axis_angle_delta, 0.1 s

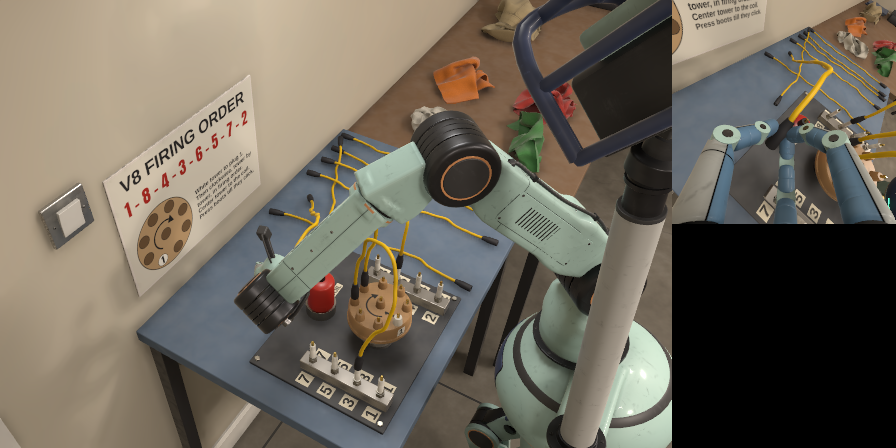R 479 182 1023, 36 -72 -59, -93 -35 -13, 8, tips 0 -16 146, 4 9 142, -7 8 141. Base. Camera -7 830 1904, 37 -63 -69, -86 -52 1

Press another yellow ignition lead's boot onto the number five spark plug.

position: -4.3 3.4 -0.3; rotation: -0.94 -0.07 -0.34 11.9; gripper: 0.5; thumb: 0.0 2.4 -1.5; index: -1.5 -1.8 -1.4; middle: 1.5 -1.3 -1.2
base: 0.0 0.0 0.0
